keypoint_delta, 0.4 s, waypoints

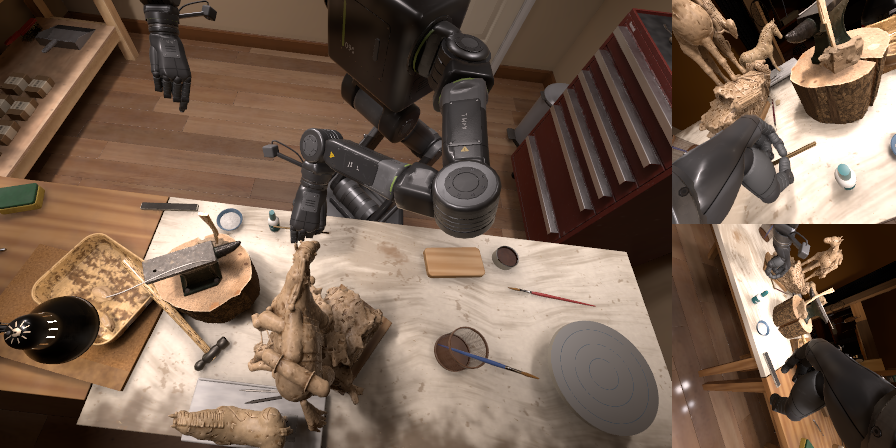R -345 575 635, -29 95 -14, 44 0 -90, 21, tips 15 22 124, 15 73 125, 7 43 74, -10 40 66, -22 39 60. L -53 698 349, -18 98 0, 7 1 100, 0, tips 18 -37 106, 19 -52 108, 7 -44 67, -10 -41 60, -22 -40 55. Camera 785, 5 88 47, 100 -6 0

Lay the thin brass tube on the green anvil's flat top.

R499500500500500501500500501t500500500i500499500l500500500 L384391518501500476508497476t500498499i500502499m500500500r500500500l500500500
